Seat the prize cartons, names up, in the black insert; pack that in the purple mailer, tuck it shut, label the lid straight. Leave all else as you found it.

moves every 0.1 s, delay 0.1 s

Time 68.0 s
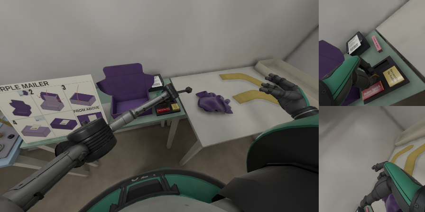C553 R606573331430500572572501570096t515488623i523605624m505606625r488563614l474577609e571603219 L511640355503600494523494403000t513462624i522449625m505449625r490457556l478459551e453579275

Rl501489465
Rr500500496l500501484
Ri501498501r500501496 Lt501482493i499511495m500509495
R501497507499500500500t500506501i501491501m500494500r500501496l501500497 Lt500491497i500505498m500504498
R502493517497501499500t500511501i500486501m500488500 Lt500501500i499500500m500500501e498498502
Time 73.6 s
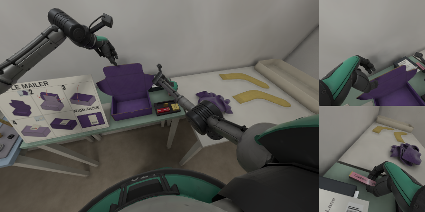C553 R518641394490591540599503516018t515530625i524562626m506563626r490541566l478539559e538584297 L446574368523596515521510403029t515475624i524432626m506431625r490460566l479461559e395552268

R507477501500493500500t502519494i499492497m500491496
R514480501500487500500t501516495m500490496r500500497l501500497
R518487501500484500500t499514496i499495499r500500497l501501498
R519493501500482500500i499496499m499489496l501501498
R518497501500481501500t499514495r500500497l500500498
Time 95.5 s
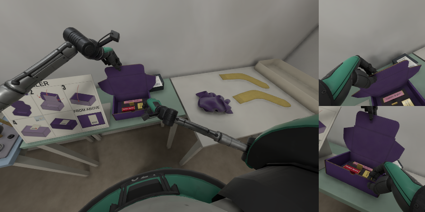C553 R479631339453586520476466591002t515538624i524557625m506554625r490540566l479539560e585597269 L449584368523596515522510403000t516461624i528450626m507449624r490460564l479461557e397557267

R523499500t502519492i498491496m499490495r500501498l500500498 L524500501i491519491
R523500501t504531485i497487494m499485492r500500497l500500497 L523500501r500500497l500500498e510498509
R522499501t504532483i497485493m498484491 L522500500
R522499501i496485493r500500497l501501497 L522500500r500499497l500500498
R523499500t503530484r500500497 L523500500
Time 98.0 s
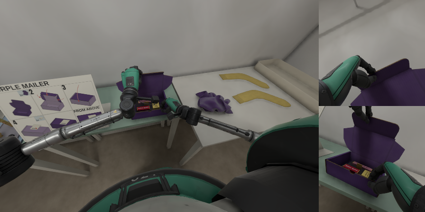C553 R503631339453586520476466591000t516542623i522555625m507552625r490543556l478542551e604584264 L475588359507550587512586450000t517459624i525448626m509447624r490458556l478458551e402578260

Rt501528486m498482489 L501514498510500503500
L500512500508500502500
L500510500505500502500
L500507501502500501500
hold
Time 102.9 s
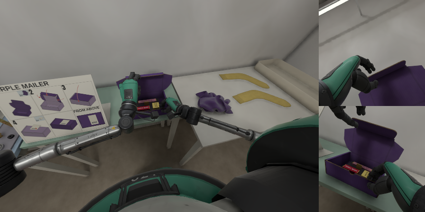C553 R503630340453586520476466591002t515538624i525557625m505553625r490543556l478542551e604583265 L474590346506547588511587452029t515475624i524431625m506431625r490460566l479461559e398580252

R506476508499501499500t500489500i500510500m500512500r500498504l500499501 L488482490487500496500e484483497
R508474512499501499500t500488500i499511500m501513500r500499504l501498505 L485482491486499495500e484482496
R511472516499502499500i499507500r500498507l500498504 L484485494485499494500
R513472518498502499500l501498506 L484488497484500494500
R515471520498502499500r500499505 L484491500484500495500
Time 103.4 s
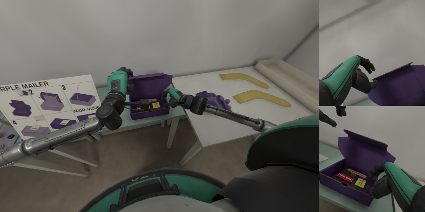C553 R507616345454587520478467592026t515526624i524568625m506567625r490541561l478540555e608575269 L467582341511566574518572433029t515475624i524431625m506431625r490460566l479461559e390572250

R514471522498502499500r500500502l501500504 L483494505485500495500
R513472522497502498500r500500502 L483498508485500494500
R512473523496503498500 L483501511485500494500
R510474525496503498500 L483504514485500495500
R508477527495503498500 L482507518485500495500e498487507
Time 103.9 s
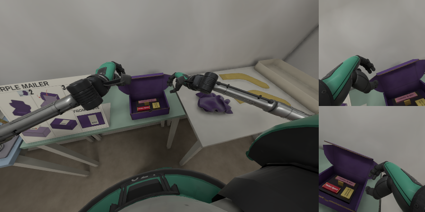C553 R514601356458589517481473594028t515525624i524568625m506568625r490540566l479539560e610566276 L458580343519583552525547415029t515475624i524431625m506431625r490460566l479461559e385564249

R505480528493503498500e487498521 L482509521485500495500e500488509
R500485528492503498500e481501524 L482513523486500495500e503492510
R496488527492503498500 L482515526486500495500
R494493524492503498500 L483517527487500495500
R494495521493503498500 L484517526488499496500
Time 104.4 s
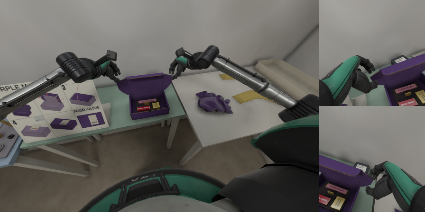C553 R516592371462592507486486598028t515525624i524568625m506568625r490540566l479539560e602565288 L449587354527592527528520406029t515475624i524431625m506431625r490460566l479461559e386559254

R495498516494502498500 L487514521491499497500
R496499511496501498500 L491510515494500498500
R497499506498501499500 L496505508497500499500
hold
hold
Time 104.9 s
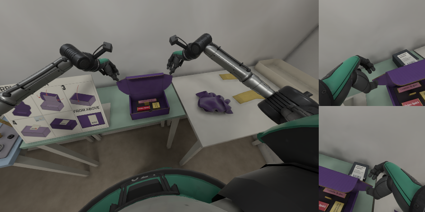C553 R514591379465594499489497599028t515525624i524568625m506568625r490540566l479539560e593566295 L443594363532594513529503404029t515475624i524431625m506431625r490460566l479461559e391558260

hold
hold
R500500500
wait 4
R500500499
R499499499
R499499499
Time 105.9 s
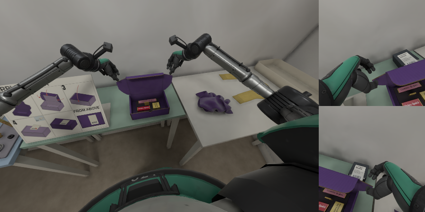C553 R514591379465594500489496599028t515525624i524568625m506568625r490540566l479539560e593566296 L443594363532594513529504404029t515475624i524431625m506431625r490460566l479461559e391559260

hold
hold
hold
R501504501t500504500i500496500m500495500 L500504500499500500500t500496500i500504500m500504500
R502510502499499500500 L501509499
R502516502t500504500i500496500m500495500 L501515499499499499500m500504500
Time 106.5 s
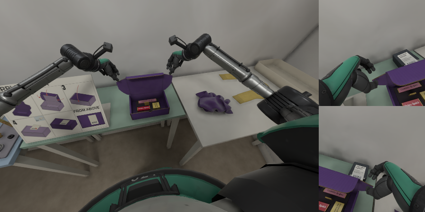C553 R514591379465594500489496599027t515526624i524567625m506567625r490540566l479539560e593566296 L443595363532594513529503404027t515474624i524432625m506432625r490460566l479461559e391559261

R502519502499499500500t500503500i500496500m500495500 L501518500499499499500t500497500i500504500m500504500
R501520501t500503500i500496500m500495500 L500519500t500497500m500504500
R500517500t500503500i500496500m500495500 L500516500i500504500m500504500
R500511500t500503500i500496500m500495500 L500510500t499497500i500504500m500504500
R500504500t500503500i500496500m500495500 L500504500t499497500i500504500m500504500
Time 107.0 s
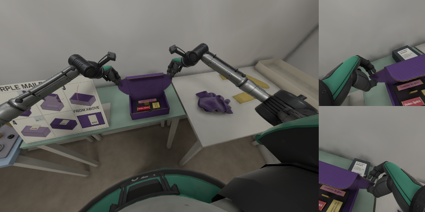C553 R514601380466594497487498599014t515531624i524561625m506559625r490540566l479539560e592569294 L444604363532594512530502404016t516469624i524438625m506439625r490460566l479461559e392562260

R500501500t500504500i500496500m500495500 L499501500t500497500i500504500m500505500
R500501499i500495500m500495500 L500501500t500496500i500504500m500505500
R500501499t500504500i500495500 Li500504500m500505500
R500501500500501500500t500504500i500495500m500499499 L500500499500499500500t500496500i500504500m500505500
R500501499500506500500t500502500i499499500m500498499 L500500499500494500500t500496500i500505500m500502500e500498501
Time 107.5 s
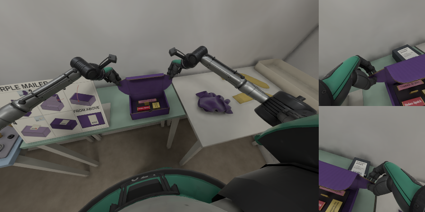C553 R514603380465594498487498599003t515535624i524554625m506552626r490540566l479539560e592570294 L444605363532594512530502405005t515464624i524444625m506445625r490460566l479461559e392563260

R500501498500512500500t500507498i499498499m500496498r500500498l500500498 L500500498500488500500t500496500i500505500m500499500
R500501496499516500500t501512495i498497497m499492496r500500497 L501500497500485500500t500496498i499501499m500503498
R500501494499517500500t501513495i499496498l501500497 L502501495500483500500t501492497i499502498m499507497r500500497l500500498
R500500493500518499500t502513496i499496499m499490496r500500497 L503501494500482500500t501488495i498504497m499510495
R500500493500519499500t502513496r500500497l501501498 L504500493499482499500r500500497l501500497
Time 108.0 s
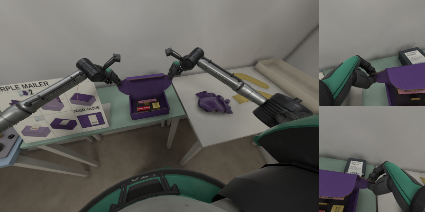C553 R514603378465594505509499600000t515538624i523551624m506553625r490540563l479539558e591572293 L444605362529594519550502413000t515462624i523448625m507446626r490460565l479461559e394564261

R499500492499519500500l500500498e493504503 L504500493499482499500t502488496i499503499r500500497
R498501491498518501500m499489495r500500497l500500498 L505500493499481499500l501499498
R497501490497518501500 L507500492499481498500m499510495r500500497l500500498e512503510
R495501490497518502500i500498499m499488494r500501497l500501498 L509500492498482496500m499511495r500500497l500500498
R493501490496518503500 L511500493498482495500
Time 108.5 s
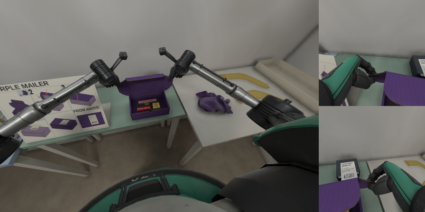C553 R514603374468593515543501590000t513537624i522549624m505553627r490540560l479540554e587574294 L445605358523594527577500436000t514461624i523449624m507445626r490460561l479460555e399567264

R492501489495518504500 L512500494498482494500t504489496r500499497l500499498
R491502489496518506500t504513496m501490495r500501498l500501498 L513501494499482493500
R491502489497518507500 L513502494500482492500
R491503488498518508500i499495498m500492496r500501499 L514502493502483491500r500499499l500499498
R490504489499518509500 L514503494504483491500e512508503
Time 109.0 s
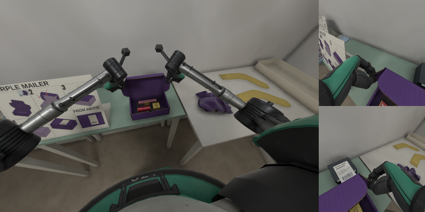C553 R511603369465591521571511570000t516538624i523552625m507551625r490541557l478541552e579579296 L450605355523592533594489466000t515461624i523448625m507448625r490459557l479459553e406571268

R491505488502517510500t500513495r500502499 L513504493506483491500
R492507487504515511500 L512506492508484492500t501487495m499506497r499499499
R494508487506514510500 L511507491511486493500
R495509487508513509500t500514495m500494497e502512488 L510508491512488495500
R496510487511510508500 L508509491513490497500
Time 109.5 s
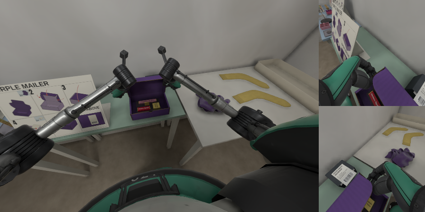C553 R508604364458582539586523546000t516537624i524552625m506550625r490543556l478542551e575586291 L456607351522582553597477494000t516462624i523447625m506448625r490458556l478458551e411577267

R498512488512508506500 L507511490514492499500
R499514488513505505500 L505513489514495501500
R500515488514503504500 L504514489515497502500e501519480
R501517488516501504500 L503516489516499502500e502523475
R501519489516499504500e515508475 L503517489517501503500e501522473
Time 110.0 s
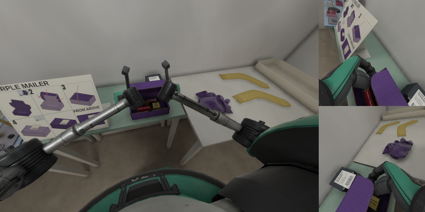C553 R508609358456564563589523538000t517536624i524551625m507550625r490543556l478542551e580591282 L459611346514565575597477502000t516462624i523448625m506448625r490458556l478458551e412585260

R502519490516498504500e512511471 L502518489517502504500t500486495i500503499r500499500e501519473
R503519490517497503500e510511469 L501518490517502504500e501517473
R504520491517497502500e507510470 L501518491516502505500e504517473
R503519493516497502500e503509472 L501517493515503505500e512522465
R502517495514497501500e499510474 L500515494514503504500e522526458
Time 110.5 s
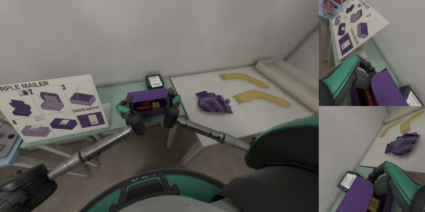C553 R510616353452539578587516546000t516536624i524551625m507551625r490543556l478542551e586596268 L459619341512540591599485494000t515462624i524448625m506448625r490457556l478458551e413596246

R501515495512498501500e494512472 L500514494512502504500e527524457
R501510497e494509480 L499509496e520514472
R500505499502499500500e497503491 Le508505489
hold
hold
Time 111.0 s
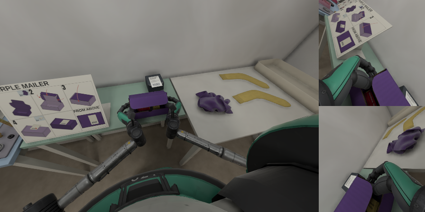C553 R510621351449524583586509550000t516537624i524551625m507551625r490543556l478542551e584601257 L459624339513525596599491489000t515462624i524448625m506448625r490457556l478458551e422605229

Lt500490497i499502500m499505498
Rt499514495i499497498m499494497 Lt500497499i500501500m500502499
Rm499495498 Lt500501500i500499500m500499500e504502496
Rt499513496i499497499 Lt500501500i500498500
Lt500501500i500497500m500498500
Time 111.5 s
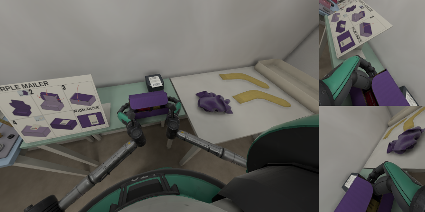C553 R510621351449524583586509550000t516537624i524551624m506551625r490543556l478542551e584601256 L459624339513525596599491489002t515464624i524447625m506447625r490457556l478458551e423605228

Rt500512496 Lt500502500i500497500m500497500
Lt500505500i500493500m500492500r500501501l500501501
Lt500511500i500488500m500486500r500500503
Lt500515500i500483500m500483500r500500504l501502505
Lt500518500i500481500m500482500r500501503l501501504
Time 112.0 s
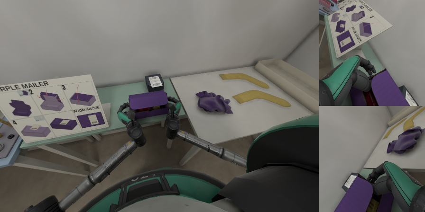C553 R510621351449524583586509550000t516537624i524551625m506551626r490543556l478542551e584601256 L459624339513525596599491489021t515472624i524437625m506435625r490458558l478459552e424606228

Lt500517500i500483500m500484500r500503504
Lt500510500r500502504l500500502
Lr500501505
Lr500500502l500500502
Lr500500502
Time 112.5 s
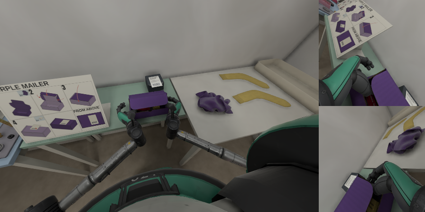C553 R510621351449524583586509550000t516537624i524551625m506551626r490543556l478542551e584601256 L459624339513525596599491489058t515490624i524417625m506417625r490460565l478460557e424606228

Ll500500502
hold
Le502501497
L499500499l501500501
L498501496e502502493
L498502493
L500504486
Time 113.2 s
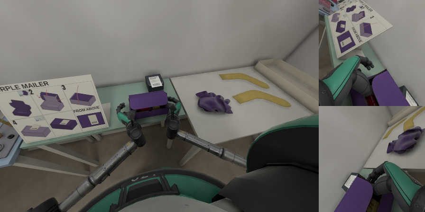C553 R510621351449524583586509550000t516537624i523551625m506551626r490543556l478542551e584601256 L458624338513525596599491489058t515490624i524417625m506417625r490460566l479461559e424606226

L500506478
L495505470500500501500e495500471
L489503466e495499461
L477499467e489494457
L467494472e484490459
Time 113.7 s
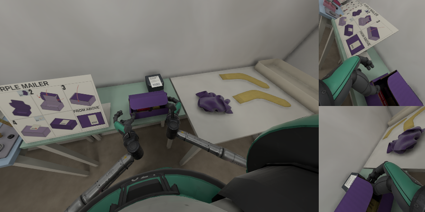C553 R510621351449524583586509551000t516537624i523551625m506551626r490543556l478542551e584601256 L456626325513526596599492489058t515490624i524417625m506417625r490460566l479461559e422606213

L465484483e479487471
L468476494
L480477503499502502500
L491482507496505504500
L495481511493507506500
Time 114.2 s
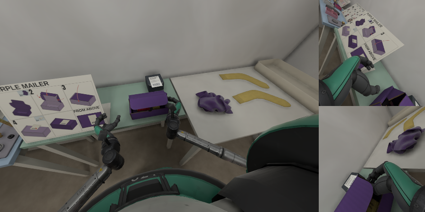C553 R510622351449524582586509551000t516537624i524551625m506551626r490543556l478542551e584601257 L441618317514526595599492487058t515490624i524417625m506417625r490460566l479461559e412600201

L495477514491509507500
L496474515490511508500e476488516
L497472516490512509500
L498473516490512509500
L499474517490512508500
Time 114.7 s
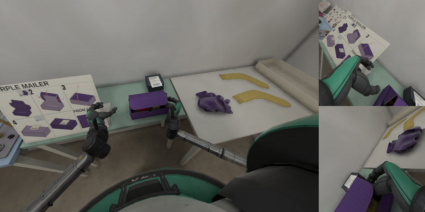C553 R510622351449524582586509551000t516537624i523551625m506551626r490543556l478542551e584601257 L439606324526544586595503470058t515490624i524417625m506417625r490460566l479461559e401595208

L502474517489512508500
L503474517489512509500e485486531
L505475517490513509500e487486533
L507476517490513509500e493488535
L511477518489512509500e499490538
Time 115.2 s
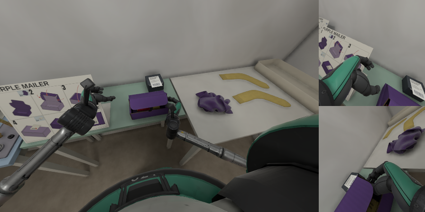C553 R510622351449524582586509551000t516537624i523551625m506551626r490543556l478542551e584601256 L440593333535564568585510448058t515490624i524417625m506417625r490460566l479461559e393588223

L514477518489512509500e503489540
L517479518489512508500e507489541
L520481519490512508500e510488543
L525481519490512509500
L529483519490512509500
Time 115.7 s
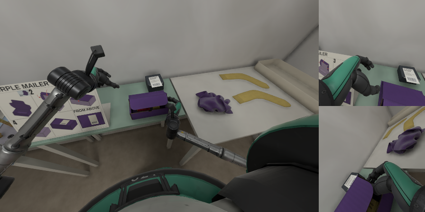C553 R510622351449524582586509551000t516537624i523551625m506551626r490543556l478542551e584601257 L448582342536581545568510428058t515490624i524417625m506417625r490460566l479461559e395582245

L533487519490512508500
L535491517490512508500e522478540
L534495513490512509500e521477535
L532501510490512509500e522482528
L531509506490512508500
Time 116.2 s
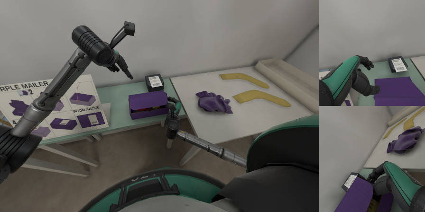C553 R510622351449524582586509551000t516537624i523551625m506551626r490543556l478542551e584601256 L466576350529594520549504413058t515490624i524417625m506417625r490460566l479461559e407572268

L529516502490511508500
L526524497491511508500
L524531492491511508500
L519535488492510507500
L515535487493508506500
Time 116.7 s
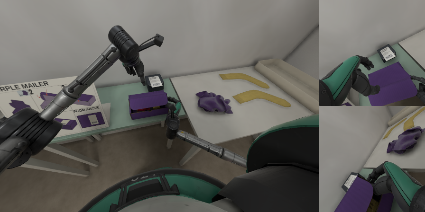C553 R510622351449524582586509551000t516537624i523551625m506551626r490543556l478542551e584601256 L481587349515599497529493404058t515490624i524417625m506417625r490460566l479461559e419569276

L510528489495506504500
L506521491497504502500
L502518495
L500517499e498504497
L499516500
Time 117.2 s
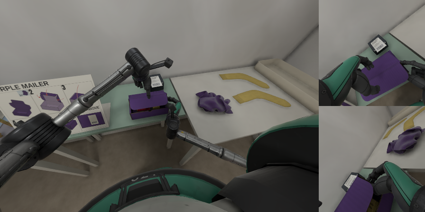C553 R510622351449524582586509551000t516537624i523551625m506551626r490543556l478542551e584601256 L485602343508599488519486403058t515490624i524417625m506417625r490460566l479461559e421574275

L500513500500500500500
L500508500
hold
hold
hold
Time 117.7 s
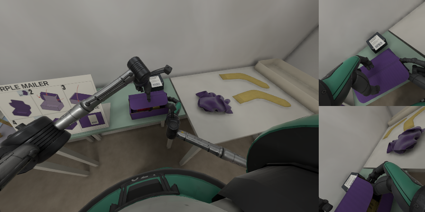C553 R510622351449524582586509551000t515537624i523551625m506551626r490543556l478542551e584601256 L485608343508599488519486403058t515490624i524417625m506417625r490460566l479461559e420575273

Rt500506498i499499499m500498499
Rt500501500i500499500m500499500e497502494 L499500501
R500500499t500499500i500501500m500501500 L499500501500499500500
R501500499t500499500i500502500m500502500e498503491 L499500501
R502501497t500498500i500503500m500503500e498503489 L499500501
R504501494t500498500i500503500m500503500e500502487 L499499501
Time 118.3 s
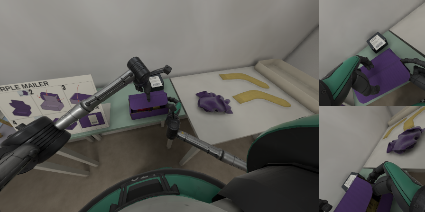C553 R511622351449525582586509551004t516534625i523553625m507553626r490543556l478542551e583602254 L485608343508599488520486403058t515490624i524417625m506417625r490460566l479461559e421575273

R506503487t500492499i500510500m500511499r500498504l501498502e502501481
R510506480t500488499i500515500m500515499l501497503e504501473
R517505474t500484500i500517501m500518500r500498507l500498505e509497465
R525503473t500483500i500519500m500518500r500500504e515491463
R535498479t500482500i500518500m500518500r500500504l500500502e519486462 Lm500500501
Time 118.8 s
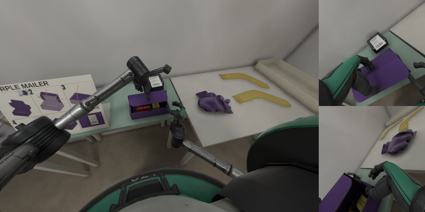C553 R517624341449525582586509551036t515520624i523570625m507572625r490541561l478539555e585602241 L485608344508599488520486403058t515490624i524417625m506416625r490460566l479461559e421575273

R541493488t500489500l501500502e516484460
R538484499t500495500i500507500r500500502e507487464
R530477509500499500500r500500502l501500502e498493474 Lm500501500
R514484517499497498500l500500502e493502491
R499495523499494496500r500499501e490509507
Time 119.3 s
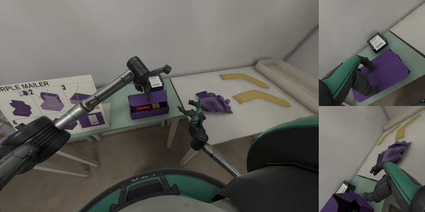C553 R535617339448525581585508552065t515507624i523586625m507587625r490541565l479539558e591595223 L485608344508599488520486403058t515490624i524417625m506416626r490460566l479461559e420575274

R489500532498491494500e494511525 Lm500502500
R486502540497489492500e505507543
R484503545496487490500e512500556
R484503547496485489500e513493560
R483501545496485489500e511488560 Lm499502499
